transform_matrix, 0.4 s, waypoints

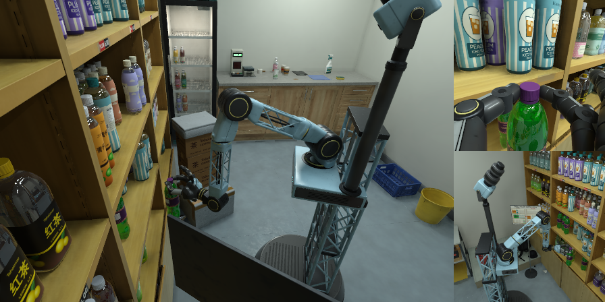R 770 214 1014, 96 -26 0, -26 -96 -1, 23, tips 0 -24 175, 30 94 176, 0 22 178, -30 95 177. Base. Camera 274 1145 1832, 19 -83 -52, -97 -24 3
matrix: -0.002 -0.264 0.964 0.770 -0.006 -0.964 -0.264 0.214 1.000 -0.006 0.001 1.014; gripper: 0.023; thumb: 0.000 -0.024 0.175; index: 0.030 0.094 0.176; middle: 0.000 0.022 0.178; ring: -0.030 0.095 0.177
base: 0.000 0.000 0.000

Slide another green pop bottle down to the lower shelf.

matrix: 0.001 -0.449 0.893 0.820 -0.005 -0.893 -0.449 0.132 1.000 -0.004 -0.004 0.917; gripper: 0.009; thumb: 0.000 0.000 0.165; middle: 0.000 -0.015 0.159; ring: -0.030 0.095 0.176
